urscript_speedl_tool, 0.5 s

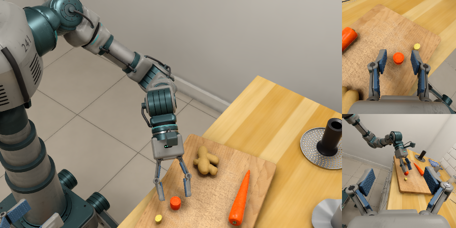R -239 728 429, 59 7 80, 75 -41 -52, 96. L 8 889 569, 15 56 -82, -99 2 -17, 50. Base. Camera 952, 0 73 68, 100 0 0

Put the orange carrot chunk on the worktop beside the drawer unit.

speedl(in_tool([0.000, 0.000, 0.000, 0.00, 0.00, 0.00]), a=5) # right
rq_move(0) # right
speedl(in_tool([-0.018, 0.000, 0.035, 0.00, 0.00, 0.00]), a=5) # left
rq_move(122) # left
set_base([0.000, 0.000, 0.000])
